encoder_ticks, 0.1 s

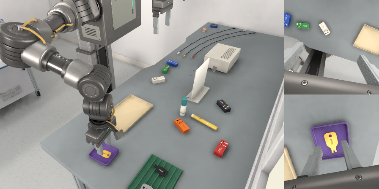R joints 107 74 -127 96 -72 3 107, 401 -577 850, -5 0 -100, 6 -100 0, 39. L joints 139 -9 -105 101 -55 42 -153, 381 -74 1126, 0 0 -100, 0 -100 0, 110. Torso joints 712. Camera 758 -918 1459, -39 68 -62, 87 49 -1
3266,2891,603,3143,1233,2086,3268,39,3624,1946,853,3196,1417,2530,306,110,712

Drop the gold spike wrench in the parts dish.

3335,2901,640,3159,1132,2108,3271,39,3624,1946,853,3196,1417,2530,305,110,712
